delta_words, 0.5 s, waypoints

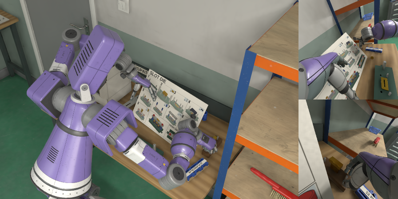R 297 1347 1113, 10 97 23, 92 0 -40, 21, tips 15 29 124, 24 65 126, 6 65 126, -10 40 66. L -39 1157 1291, -5 97 -23, -100 -6 -3, 96, tips 15 12 123, 21 -106 124, 4 -106 125, -13 -107 122. Base. Camera 1398, 0 67 74, 100 1 0

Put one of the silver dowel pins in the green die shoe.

R left 1 down 1 away 1 tipaway 0 close 10t500505500i500494500m500494500r500500501 L right 0 B500500500
